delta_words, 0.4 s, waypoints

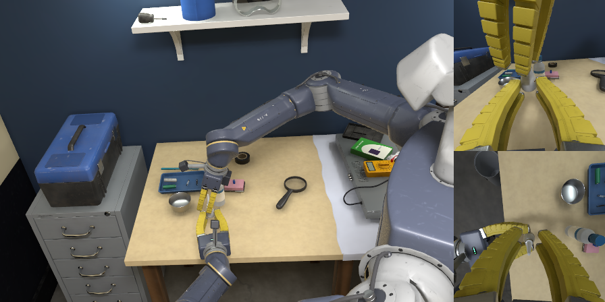R -134 904 992, -29 96 6, 18 0 98, 29. L -126 958 994, -12 0 99, 99 0 12, 23. Camera 1054, -4 58 81, 100 8 0

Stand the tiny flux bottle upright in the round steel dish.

R left 7 up 3 away 1 tipaway 2 ccw 5 tipleft 22 close 1 L right 0 tipaway 0 close 21
